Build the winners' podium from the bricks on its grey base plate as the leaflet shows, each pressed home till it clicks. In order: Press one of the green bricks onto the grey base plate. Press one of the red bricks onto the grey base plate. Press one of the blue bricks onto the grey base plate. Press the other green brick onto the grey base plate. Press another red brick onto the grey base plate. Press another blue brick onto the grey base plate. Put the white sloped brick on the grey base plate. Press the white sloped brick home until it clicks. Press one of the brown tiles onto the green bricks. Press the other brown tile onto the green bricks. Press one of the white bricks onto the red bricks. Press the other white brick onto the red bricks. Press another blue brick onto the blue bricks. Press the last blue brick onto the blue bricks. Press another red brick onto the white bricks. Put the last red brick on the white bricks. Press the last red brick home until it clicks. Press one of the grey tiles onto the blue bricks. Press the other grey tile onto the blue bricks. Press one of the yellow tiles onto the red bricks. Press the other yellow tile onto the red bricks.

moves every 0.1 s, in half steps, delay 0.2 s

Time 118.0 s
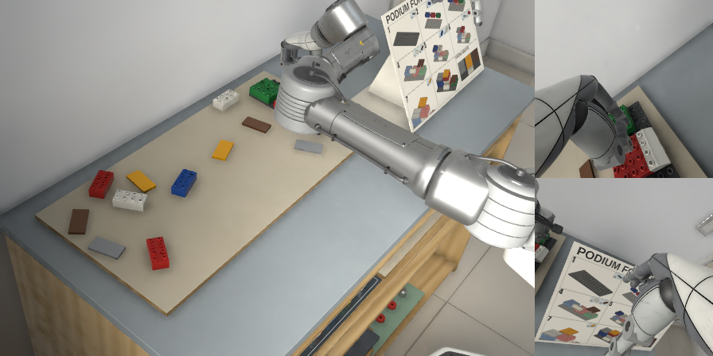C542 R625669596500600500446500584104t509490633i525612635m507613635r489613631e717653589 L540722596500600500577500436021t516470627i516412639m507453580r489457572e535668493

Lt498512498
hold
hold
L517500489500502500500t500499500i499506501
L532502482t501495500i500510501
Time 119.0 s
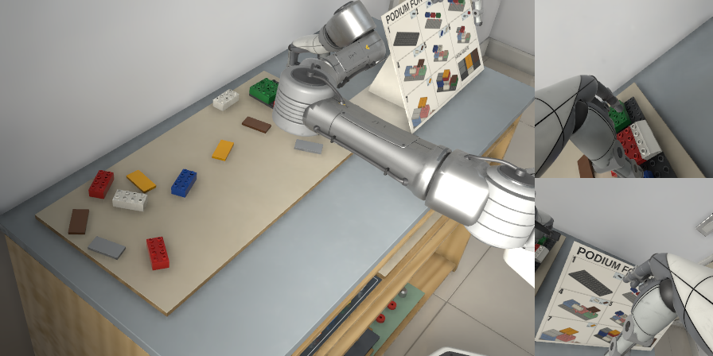C542 R625669596500600500446500584104t509490633i525612635m507613635r489613631e717653589 L545722594500600500576500435053t511498634i516405635m507453580r489457572e534668492

Lt502489500i500511500
Lt502489500i500511500
Lt502489500i500511500
Lt501491500i500511500
Lt501493500i500510500
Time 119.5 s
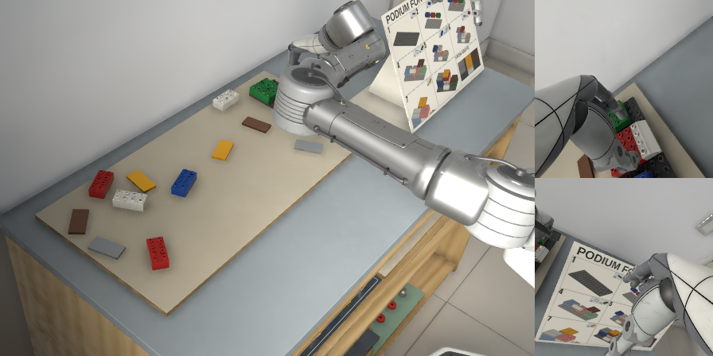C542 R625669596500600500446500584104t509490633i525612635m507613635r489613631e717653589 L545722594500600500576500435028t513482634i516422635m507453580r489457572e534668492

Lt501493500i500505500
Lt501491501i500504500
Lt501494501i500501500
Lt500494499i501510498m500500499r500500499
Lt500499500i500501500m500499500
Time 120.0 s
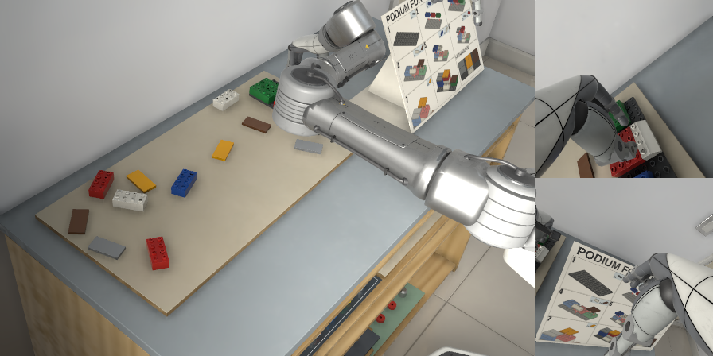C542 R625669596500600500446500584104t509490633i525612635m507613635r489613631e717653589 L545722594500600500576500435013t515471634i516431636m507453580r489457572e534668492

Lt500499500
Lt501491498i501505498m500500499r500500499
Lt500498500i499498500m500500501r500500501
Lr500500501
Lm500500501
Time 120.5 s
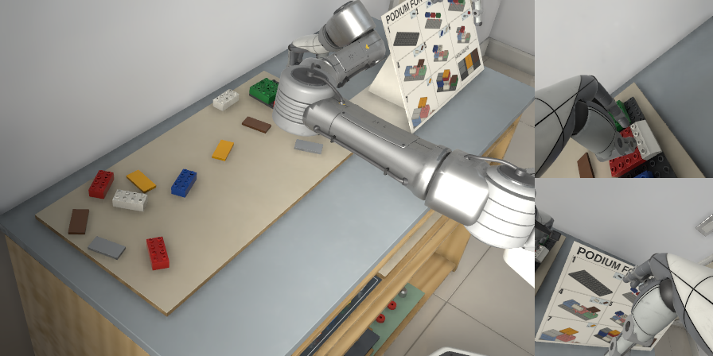C542 R625669596500600500446500584104t509490633i525612635m507613635r489613631e717653589 L545722594500600500576500435002t516463633i517438634m507453579r489457571e534668492

hold
Li500499500
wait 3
L501502497
L501524497
L501544497e504526505
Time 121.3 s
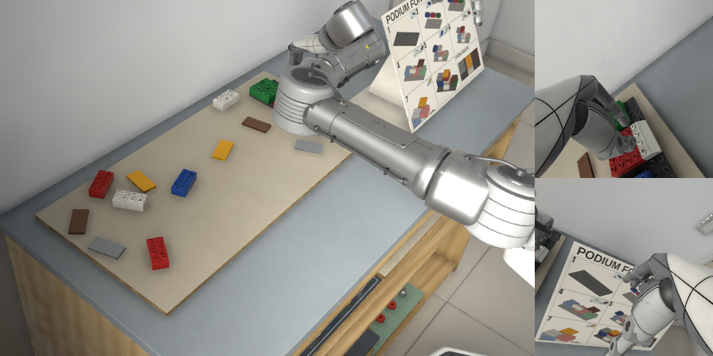C542 R625669596500600500446500584104t509490633i525612635m507613635r489613631e717653589 L545722594500600500576500435008t516467634i517433635m507453581r489457572e534668492

L498536494e501518497
L496512489
L497498493502498499500
hold
L496498501
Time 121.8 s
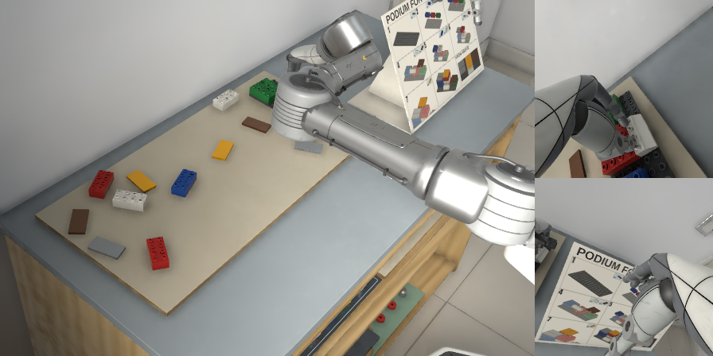C542 R625669596500600500446500584104t509490633i525612635m507613635r489613631e717653589 L544729593500600500577500436008t516467634i517433635m507453581r489457572e534672491

L494498502
L496498501
L498498501
hold
L502498495
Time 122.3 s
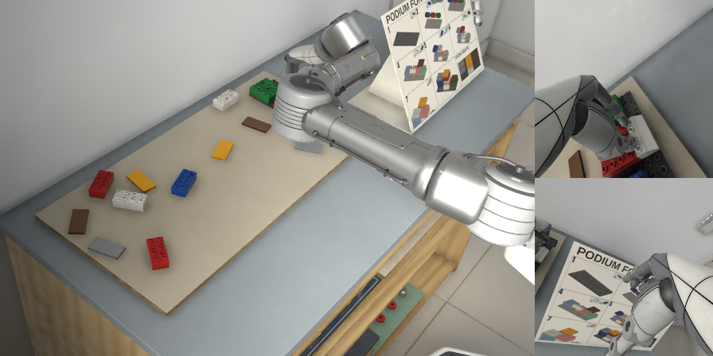C542 R625669596500600500446500584104t509490633i525612635m507613635r489613631e717653589 L543729594500600500577500436008t516467634i517433635m507453581r489457572e534672492

L504500494
L505502496
L503508497
L501514497
L499526498
